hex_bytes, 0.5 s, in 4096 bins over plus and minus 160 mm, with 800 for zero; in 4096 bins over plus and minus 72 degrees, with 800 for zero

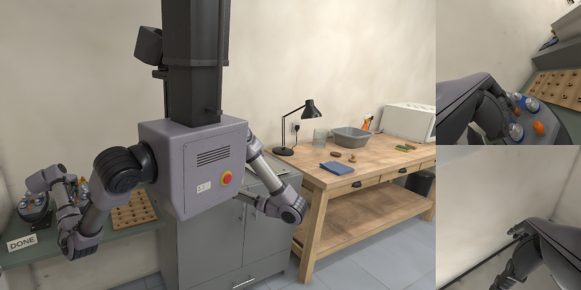R 93 429 1174, 53 -68 50, -85 -41 33, 96, tips 15 -12 123, 26 105 124, 5 106 125, -16 106 122, -40 102 103. L -638 622 1009, 1 93 36, -5 36 -93, 0, tips 21 -44 80, 20 -47 124, 5 -43 74, -11 -40 66, -27 -37 60. Base. Camera 813, 1 34 94, 100 -3 0

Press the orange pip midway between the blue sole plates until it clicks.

8008008008008008000008008008008008008008008008008008008008008008007BF72C6F0800800800FFF8008008008017E3811800800800800800800800800800800800800
